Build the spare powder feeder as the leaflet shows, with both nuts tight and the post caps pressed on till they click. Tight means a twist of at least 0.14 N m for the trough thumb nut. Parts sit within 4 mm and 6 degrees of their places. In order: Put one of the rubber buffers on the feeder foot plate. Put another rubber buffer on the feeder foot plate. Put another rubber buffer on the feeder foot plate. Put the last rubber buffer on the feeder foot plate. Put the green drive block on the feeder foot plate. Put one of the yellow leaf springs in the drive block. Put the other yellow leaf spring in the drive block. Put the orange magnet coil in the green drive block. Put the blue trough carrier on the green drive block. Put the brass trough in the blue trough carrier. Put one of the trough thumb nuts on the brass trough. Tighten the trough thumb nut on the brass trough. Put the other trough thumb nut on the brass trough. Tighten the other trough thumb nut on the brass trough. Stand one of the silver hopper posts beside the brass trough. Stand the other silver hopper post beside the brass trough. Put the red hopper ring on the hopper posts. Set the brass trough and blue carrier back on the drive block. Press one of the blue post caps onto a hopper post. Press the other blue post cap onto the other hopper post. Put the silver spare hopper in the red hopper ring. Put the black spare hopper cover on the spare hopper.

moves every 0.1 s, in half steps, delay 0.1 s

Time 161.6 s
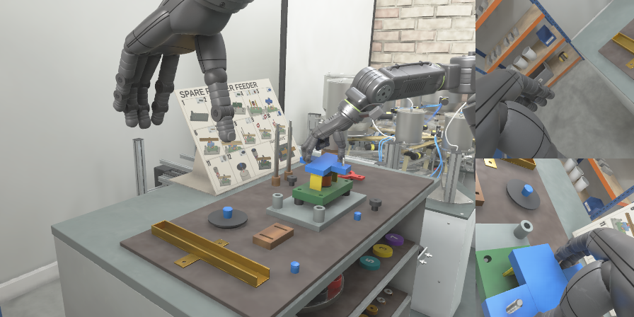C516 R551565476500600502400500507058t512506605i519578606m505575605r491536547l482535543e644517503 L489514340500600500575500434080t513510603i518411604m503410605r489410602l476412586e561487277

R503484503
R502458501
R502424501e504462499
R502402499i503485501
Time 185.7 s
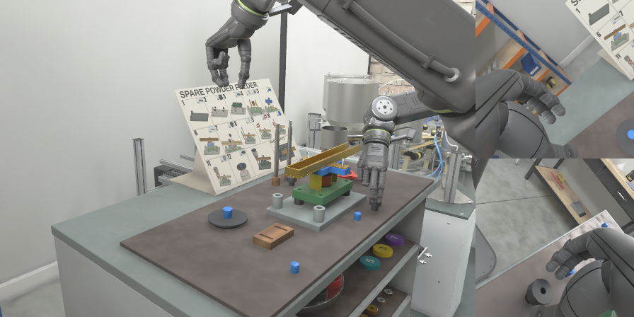C516 R581584469498600494464493407038t513514604i520564605m505565605r492534555l482532550e659525501 L498515438500600500575500434028t513482604i520441605m505441605r492466556l483467550e508473346

Lt500490498i499505499m500505498r500500499l500500499
Lt500499500i500501500m500501500
Lt500494499i499503499m500503499
Lt500503501i500498500m500498501
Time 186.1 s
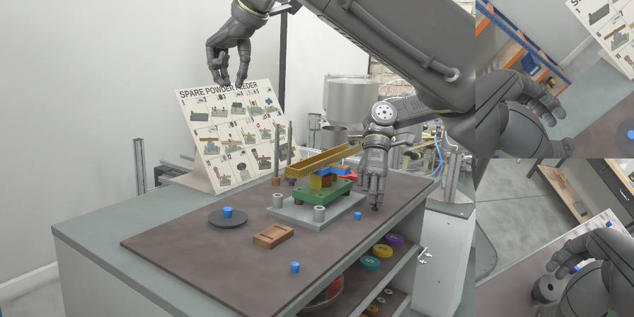C516 R581586469498600494465494407038t513514604i520564605m505565605r492534555l482532550e659526501 L498515438500600500575500434020t513477604i519444605m505444605r492466555l482467549e508473346

Ll500500501
Rt500506500i500494500m500494500 Lr500500501
R499502498t500511500i500489500m500489500
Rt500503500i500499500m500498500
Rt501512497i499494498m500495498r500500499l501501499
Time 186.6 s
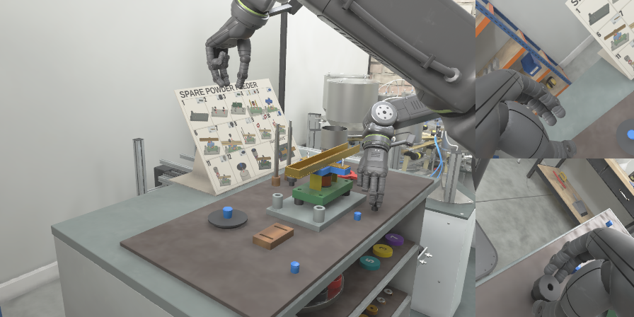C516 R581586469498600494465494407024t513521605i520558606m505558606r492534555l482532550e659526501 L498515438500600500575500434024t513479605i520442605m505442605r492466556l482467550e508473346

R502502499t500504499i500496499m500496499
Rt501515496i499490498m500490497r500500498l500501498
Rt502524491i499485496m500487495r500500497l500500498
Rt503527489i498485495m499487494l500500498
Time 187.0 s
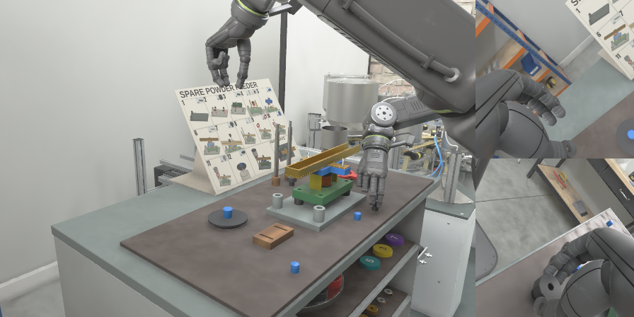C516 R581586469498600494465494407020t513523604i520556605m505555605r492534554l482533548e659526501 L498515438500600500575500434024t513479605i520442605m505442605r492466556l482467550e508473346

R501486498t503527489m499487495r500500498l501500498
R501462498i498485495r500500498
R499428498r500500498l500500498
R498396499r500500498
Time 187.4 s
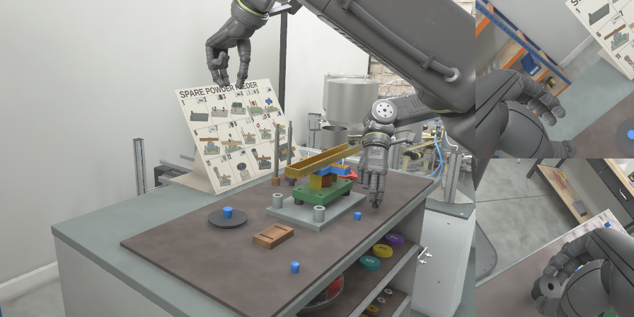C516 R581582469498600495465494407019t512524604i521556605m505555605r492534551l482533546e660525501 L498515438500600500575500434024t513479605i520442605m505442605r492466556l482467550e508473346

R487378498500492500500
R470378498500478500500t504527489r500501498l500501498e451462512
R453394497499466498500e422458517
R441416498499456498500e398454513 Le499502502
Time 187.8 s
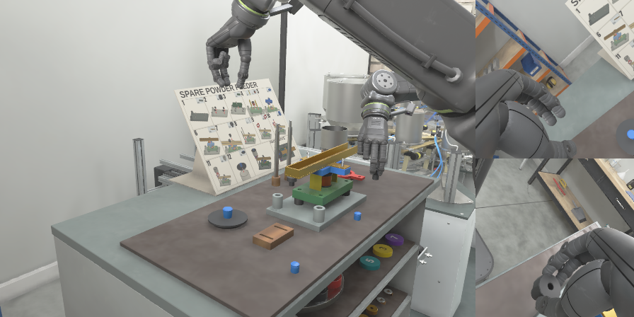C516 R578563469498600495473494404019t512524604i521555605m505554605r492534548l482534544e655519502 L498515438500600500575500434024t513479605i520442605m505442605r492466556l482467550e508473346

R435436498499454498500e388450508
R434452496500450500500i497485495m500488495r500501499l500501499e383434499
R436462496500452500500e388408487 L503498497
R443468496500456500500e392388473
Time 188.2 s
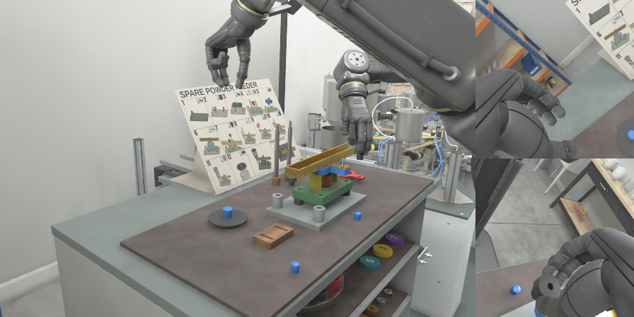C516 R568555469500600494497494400019t512524604i521556605m505554605r492535548l482535543e641512503 L498515438500600500575500434024t513479605i520442605m505442605r492466556l482467550e508473346

R454480501501466502500e416396468
R471498502e440430474
R486510502502490501500
hold
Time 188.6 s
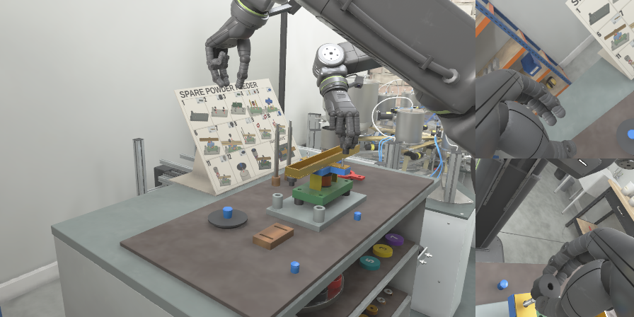C516 R561552469501600494515493401019t512524604i520556605m505555605r492535547l482535543e626495499 L498515438500600500575500434024t513479605i520442605m505442605r492466556l482467550e508473346

hold
Rt505527489r499501499
hold
hold
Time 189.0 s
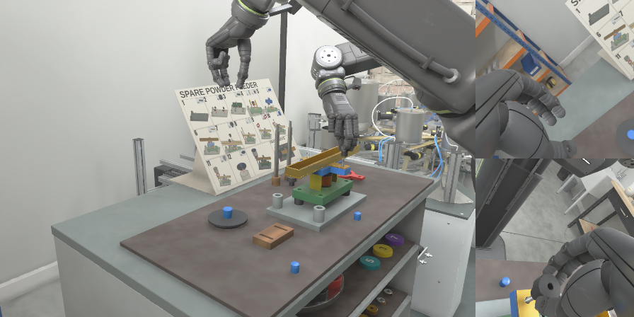C516 R561553469501600494516494401019t513524604i520556605m505554605r492536547l482535543e625495498 L498515438500600500575500434024t513479605i520442605m505442605r492466556l482467550e508473346

R499500496
R497502497502500501500
R497504497
R499506496
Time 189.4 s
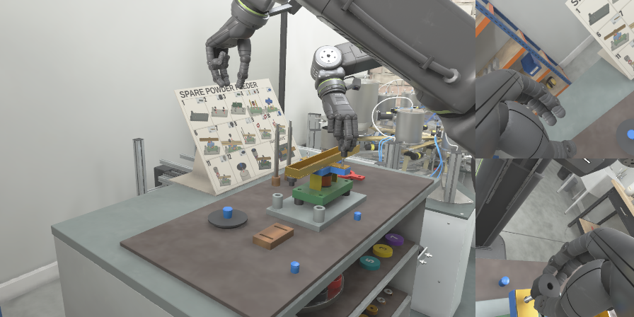C516 R560554469501600495516495401019t514524604i520556605m505554605r491536547l482535542e625495498 L498515438500600500575500434024t513479605i520442605m505442605r492466556l482467550e508473346

R501508498
R503510497
R504512499
R504514499
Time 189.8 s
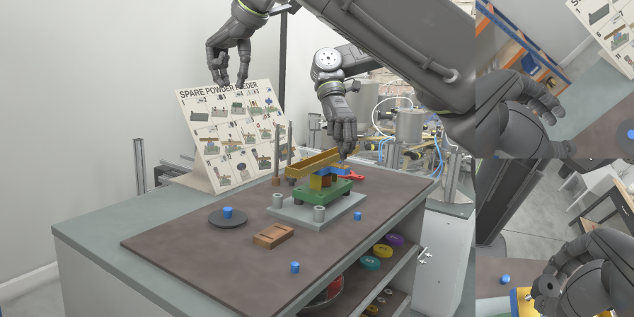C516 R560555469501600495516495401019t514524604i520556605m505554605r491536547l482535542e624496499 L498515438500600500575500434024t513479605i520442605m505442605r492466556l482467550e508473346

R502512499
R502510499
R502508499
R502508499
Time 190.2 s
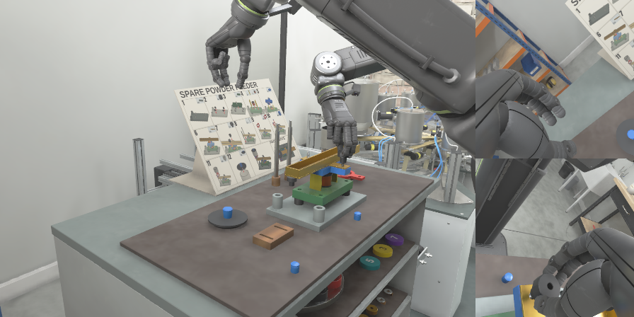C516 R560557469501600495516495401019t514524604i520556605m505554605r491536547l482535542e624497499 L498515438500600500575500434024t513479605i520442605m505442605r492466556l482467550e508473346

hold
hold
hold
R502500499500542500500e531494506
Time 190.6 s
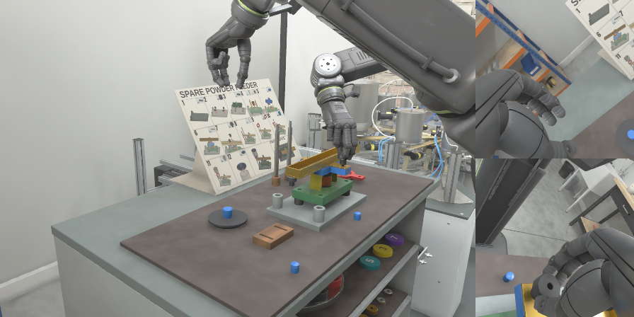C516 R560558469501600495516495401019t514524604i520556605m505554605r491536547l482535542e624497499 L498515438500600500575500434024t513479605i520442605m505442605r492466556l482467550e508473346

R502500499498582501500e573508516
R504500501498616501500e608520521
R505500503498628501500
R505500503498632501500
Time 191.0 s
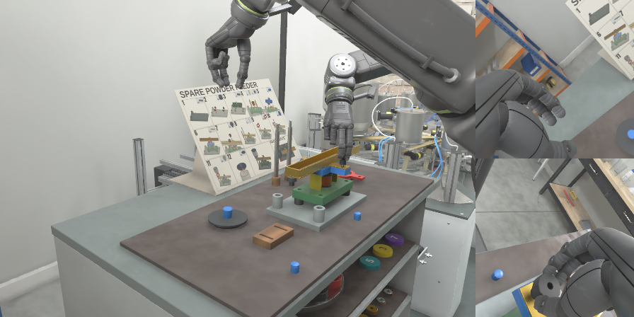C516 R560558469499600496465496407019t514524604i520556605m505554605r491536547l482535542e638499501 L498515438500600500575500434024t513479605i520442605m505442605r492466556l482467550e508473346

R504500501499630502500e594488495
R504498499499624502500e574476489
R503498497499614502500e550468487
R503500495499608502500e531482493
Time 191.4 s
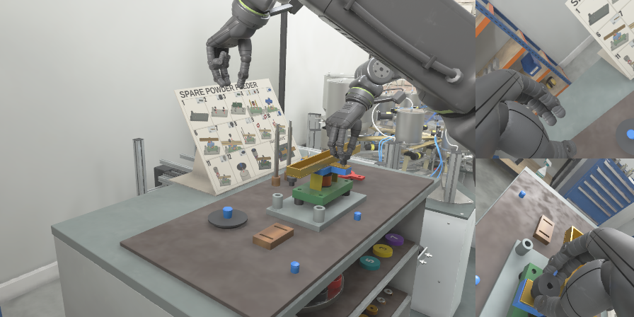C516 R561558470496600498412496452019t514524604i520556605m505554605r491536547l482535542e651495500 L498515438500600500575500434024t513479605i520442605m505442605r492466556l482467550e508474346

R502500493499608502500e511518503
R503500495499614504500
R501498498501622504500
R499496498502616506500
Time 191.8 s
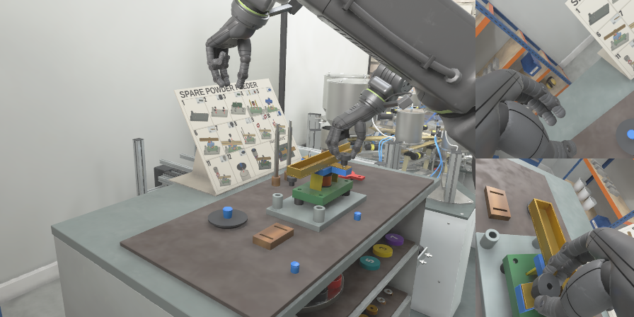C516 R561558469496600500401496512019t514524604i520556605m505554605r491536547l482535542e651497501 L498515438500600500575500434024t513479605i520442605m505442605r492466556l482467550e508473346

R497496497502582506500
hold
hold
R502498499502504499500
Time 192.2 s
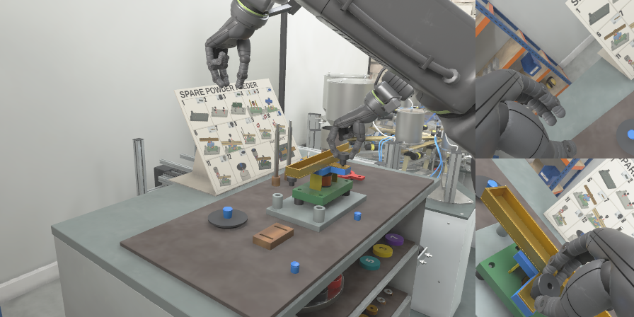C516 R561558469494600503411493546019t513524604i520556605m505554605r491536547l482535542e644497501 L498515438500600500575500434024t513479605i520442605m505442605r492466556l482467550e508473346

hold
hold
Rt503524490m500490496
R501496498t501511497i499493498m500495498
Rt500499500i500501500m499500500
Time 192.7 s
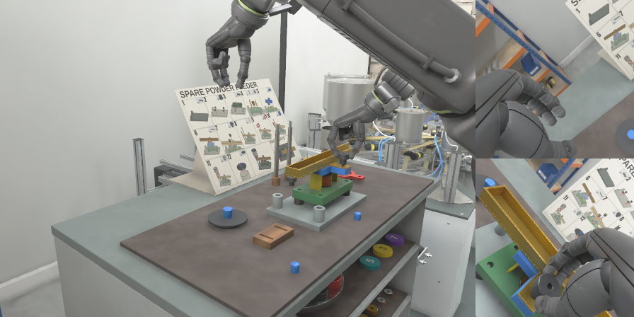C516 R561558469494600503412494546020t513523604i521556605m505555605r491536547l482535542e643497501 L498515438500600500575500434024t513479605i520442605m505442605r492466556l482467550e508473346

R502494499500494500500m500501500
R502490499499458498500t500499500i500502500m500502500
R502490499499418498500t500499500i500502500m500502500e562506497
R502492499499390498500t500497500i500503500m500504500e565502496
R502494501499380502500t500496500i500503500
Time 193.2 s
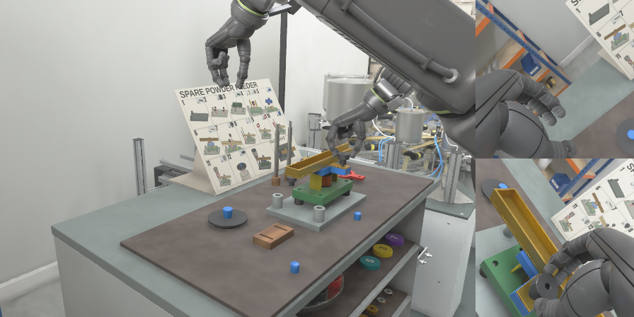C516 R561557469496600502402496522025t513521604i521560605m505557605r491536547l482535542e651497501 L498515438500600500575500434024t513479605i520442605m505442605r492466556l482467550e508473346

R499494502497380505500t500497500i500503500e521524502
R495494504497380505500i500501500
R494494500497376505500
R495496497497370503500i500498500r500499501l500500501
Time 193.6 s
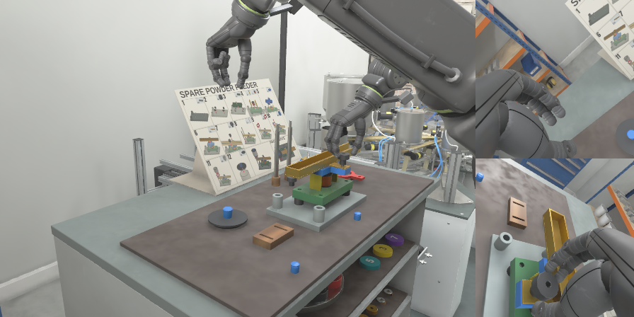C516 R561557470497600499410496456031t513518604i521563605m505560605r491536547l482535542e652501501 L498515438500600500575500434024t513479605i520442605m505442605r492466556l482467550e508473346

R496496495495366504500
R498496494494364502500e393526504
R498498492496368501500i499500500r500499505l500499503
R498502492498376499500m500501500r500499504l501498505e377488486
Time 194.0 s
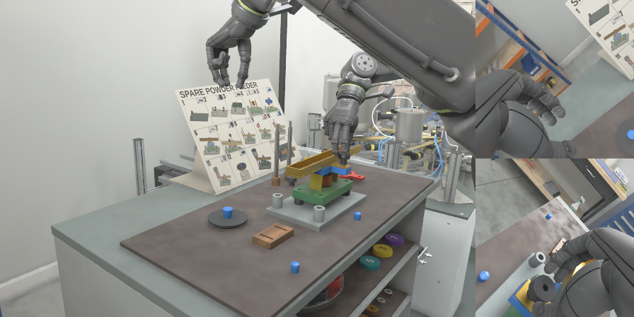C516 R560557470498600495463495407030t513518604i521561605m505560605r491535548l481535543e638506503 L498515438500600500575500434024t513479605i520442605m505442605r492466556l482467550e508473346

R498504492498388499500e381440470
R501504496499422498500r500499503l500500502e411424467
Rl500500501
Rr500499502l500500501
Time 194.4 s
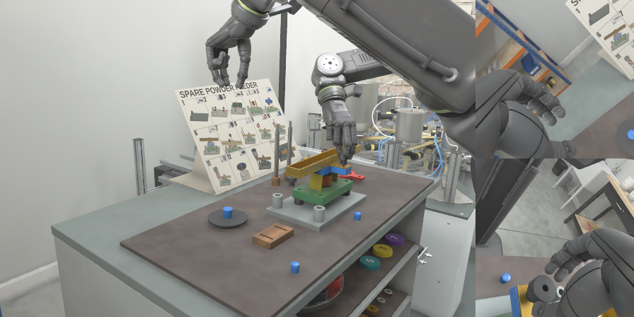C516 R560557469501600493520493402031t513518604i520561605m505561605r491534553l482534548e623498499 L498515438500600500575500434024t513479605i520442605m505442605r492466556l482467550e508473346

Rr500500502
R502498501500498500500
Rl501500501
hold
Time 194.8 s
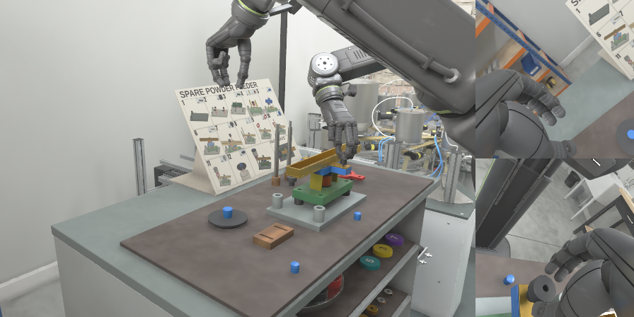C516 R560557469501600494523494403031t513518604i520561605m505561605r491533555l482534549e622497498 L498515438500600500575500434024t513479605i520442605m505442605r492466556l482467550e508473346

hold
R504504499t500504500i500495500m500495500l500499501
R504506501
R504506501i500495500m500495500
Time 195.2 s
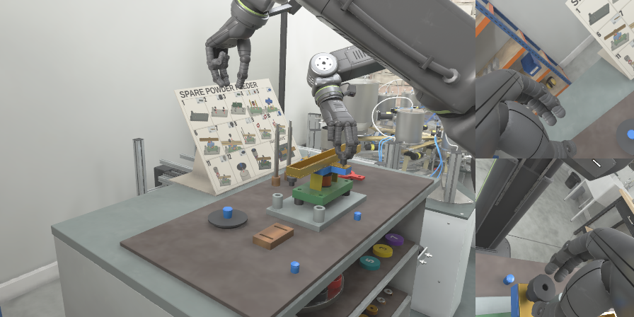C516 R560557469501600494524494403029t513518604i520560605m505560605r491533555l482533550e622497498 L498515438500600500575500434024t513479605i520442605m505442605r492466556l482467550e508473346

R504504501500508500500t500501501i500495500m500495500
R504502501500542500500t500505499i500497499m500498499l500500499e536496508
R504502501502584499500t501516495i499492497m500494497r500501498l501500498
R504500501502616499500t503526490i498487496m500490495r500500497e606516521
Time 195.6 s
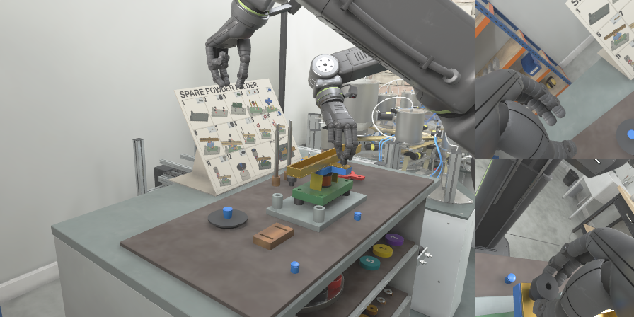C516 R560558469501600494513494401021t512521604i520556605m505554605r491533555l482533550e627497499 L498515438500600500575500434024t513479605i520442605m505442605r492466556l482467550e508473346

R504500501500630500500t505526490i498486495m500489495l501500498
R504498501499636502500t505526490i498484495m499487495r500500498l501500498
R504498499499636502500r500500498l501500498e603488497
R503498497499628502500r500500498l500500498e581480491
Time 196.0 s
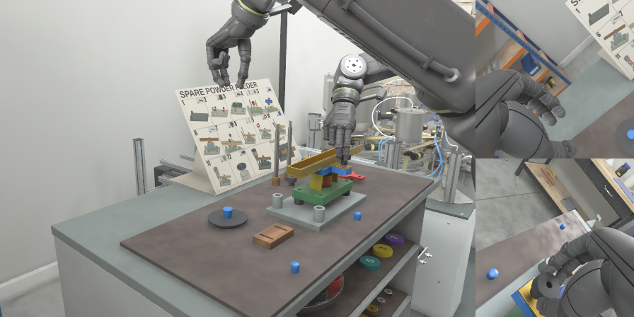C516 R561559470498600496444496417018t511524604i521555605m505553604r492534552l483533547e645497501 L498515438500600500575500434024t513479605i520442605m505442605r492466556l482467550e508473346

R503498495499616502500t505526489m500489495r500500498l500500498e552468487
R502498493499608502500e533480490
R502498493499606502500t506527489r500500498l500501498e516508499
R502498493501608502500
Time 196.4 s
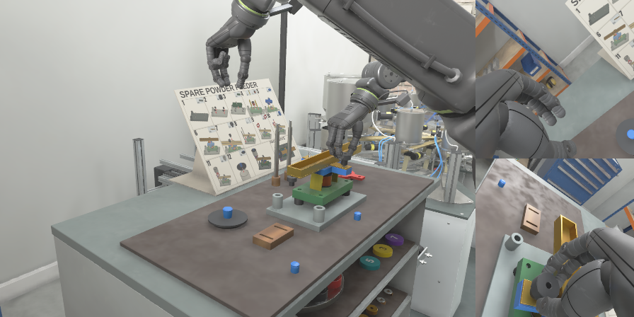C516 R561559470496600499408496462017t511524604i521555605m505553604r492533550l482533545e652494500 L498515438500600500575500434024t513479605i520442605m505442605r492466556l482467550e508473346

R501498496501616504500
R499496496502622506500r500501499l500501499
R497496497502596506500
hold
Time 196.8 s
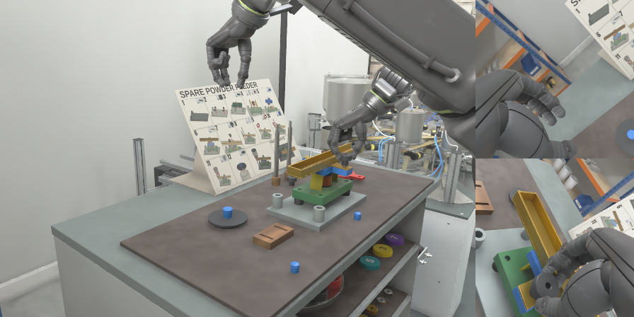C516 R562559469496600501405496531018t512523604i521554605m505552604r492534548l482534544e646496501 L498515438500600500575500434024t513479605i520442605m505442605r492466556l482467550e508473346

hold
R501498498t506527489m499490496r500501499l500501499
Rt506525490m499491496
Rt506519494i497488496m500494498
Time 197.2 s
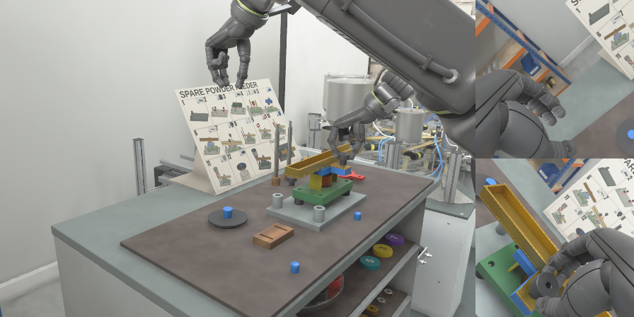C516 R561558469495600502411494546018t512524604i521555605m505552604r492535548l482535543e644496501 L498515438500600500575500434024t513479605i520442605m505442605r492466556l482467550e508473346

Rt503511497i498493498m500496499
R501496498t500501500i500499500m500499500
Rt499500500i501500500m500501500l500499501
R501494498t499499500i501501500m500502500
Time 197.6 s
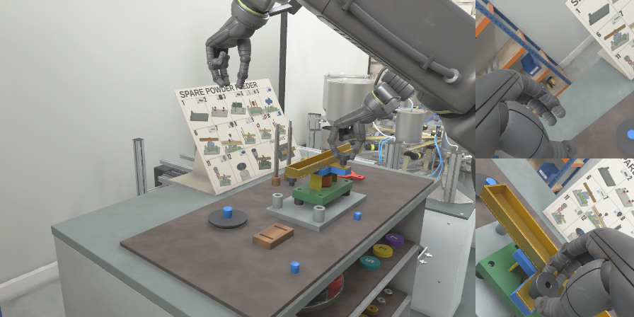C516 R561558469495600503411494546020t513522604i521556606m505553605r492535547l482535542e643496501 L498515438500600500575500434024t513479605i520442605m505442605r492466556l482467550e508473346

R502492499500482500500t499499499i500502499m500502499
R502490499500442500500t500498499i500502499m500502499
R502492499500404500500t500496500i499505500m500505500r500500502l500500501
R502494499500384500500i499504501m500505501r500499503
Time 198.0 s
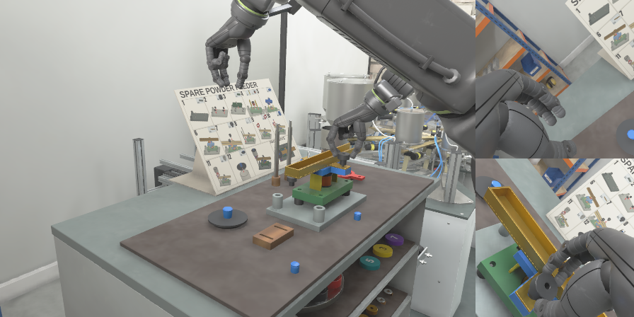C516 R561557469495600502405495531025t512520604i522559605m505556604r492535547l481534543e649497501 L498515438500600500575500434024t513479605i520442605m505442605r492466556l482467550e508473346

R501494502499380502500r500499506l501499504
R494494502499382504500i499500500m501502501l501499503e512530507
R494494502497382505500i499499499m501501500
R494496500497378503500r500500502l500500501
